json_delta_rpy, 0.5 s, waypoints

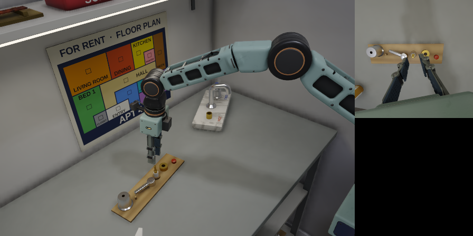R 633 297 117, 12 5 -99, 44 -90 1, 34. Base. Camera 47 714 757, 61 -55 -57, -70 -71 -6

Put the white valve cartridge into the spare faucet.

{"arm": {"position": {"x": -1.0, "y": 2.4, "z": -18.4}, "rotation": {"roll": 0.3, "pitch": -0.6, "yaw": -1.8}, "grip": 0.17}, "base": {"forward": -0.3, "left": 0.3, "turn_left": 0.0}}
